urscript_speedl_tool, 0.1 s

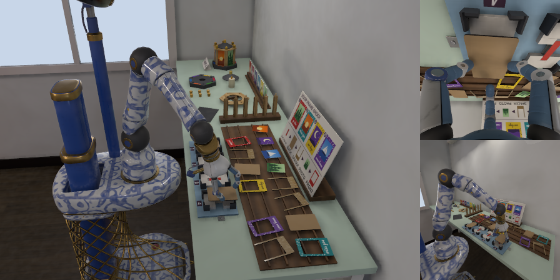R 53 826 1026, 32 94 5, 33 -17 93, 61, tips 0 -41 146, 34 24 146, -29 17 145. Base. Camera 895, 0 52 85, 100 0 0

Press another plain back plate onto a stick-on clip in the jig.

speedl(in_tool([0.010, -0.009, 0.017, 0.00, 0.00, 0.00]), a=5)
rq_move(172)
set_thumb([0.000, 0.000, 0.000])
set_index([0.000, 0.000, 0.000])
set_middle([0.000, 0.000, 0.000])
set_base([0.000, 0.000, 0.00])
